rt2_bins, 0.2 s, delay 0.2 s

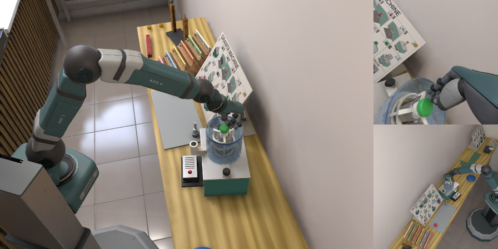R 406 -514 1070, -5 -4 -100, 61 -79 0, 0, tips 14 43 121, 26 52 126, 6 57 126. Base. Camera -386 -654 1954, 63 25 -74, 31 -95 -6

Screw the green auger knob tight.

0 128 129 128 112 146 158 130 129 122 129 126 129 127 128 128 128 128 128 128
